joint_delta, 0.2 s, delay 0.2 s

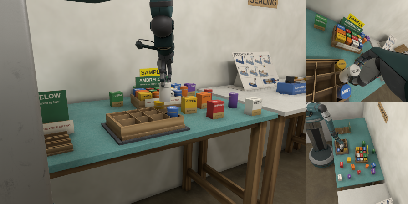R joints -42 62 106 -26 1, 452 369 177, -1 1 -100, 76 65 0, 40, tips 15 19 124, 21 73 125, 4 74 125. Torso joints 917. Base. Camera -70 -344 322, 53 81 -25, 84 -55 0

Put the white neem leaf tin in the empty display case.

R502524485480498485t500509498i500495499m500497499
